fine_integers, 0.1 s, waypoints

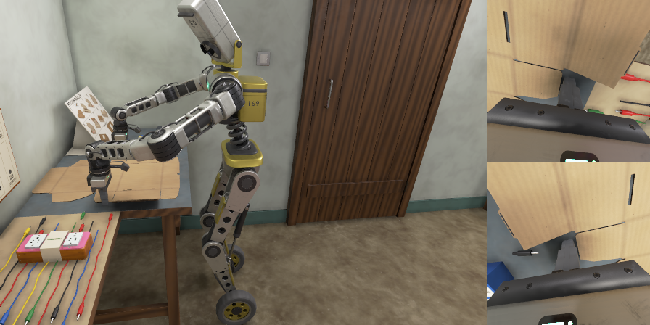R 520 -208 12, 0 0 -100, -2 100 0, 0. L 509 247 12, 0 0 -100, -3 100 0, 0. Base. Camera 192 1317 657, -17 -89 -41, -99 16 5
51987,-20762,1202,-366,31409,-29,0,50921,24747,1204,-420,31386,17,0,0,0,0

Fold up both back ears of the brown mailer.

51935,-19772,1302,-453,31414,72,31,50862,23820,1300,-397,31409,-10,0,-6,1,5
